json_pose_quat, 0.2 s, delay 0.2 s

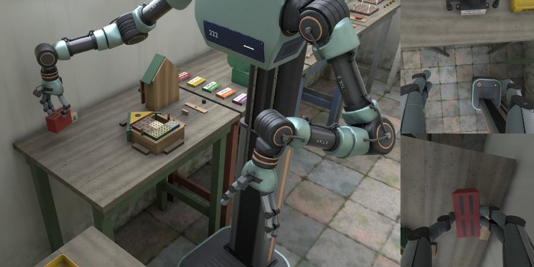R 420 -595 971, 0 0 -100, 34 -94 -1, 38, tips 0 -28 145, 12 28 147, -12 28 146. L 386 311 1079, 25 0 -97, 0 -100 0, 126, tips 0 75 145, 12 -74 147, -12 -74 147. Base. Camera 978 732 1801, -59 -58 -56, -72 69 3
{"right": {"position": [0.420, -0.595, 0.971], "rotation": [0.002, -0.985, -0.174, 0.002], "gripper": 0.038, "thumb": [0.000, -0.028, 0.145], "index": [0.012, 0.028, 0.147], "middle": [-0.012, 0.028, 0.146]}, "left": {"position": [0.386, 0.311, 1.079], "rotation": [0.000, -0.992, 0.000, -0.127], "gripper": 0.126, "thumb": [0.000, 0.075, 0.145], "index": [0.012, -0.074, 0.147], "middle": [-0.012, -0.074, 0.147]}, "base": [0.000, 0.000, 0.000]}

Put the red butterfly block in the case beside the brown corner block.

{"right": {"position": [0.421, -0.595, 0.971], "gripper": 0.023, "thumb": [0.000, -0.010, 0.140], "index": [0.012, 0.013, 0.143], "middle": [-0.012, 0.014, 0.143]}, "left": {"position": [0.387, 0.312, 1.079]}, "base": [-0.012, 0.000, -0.042]}
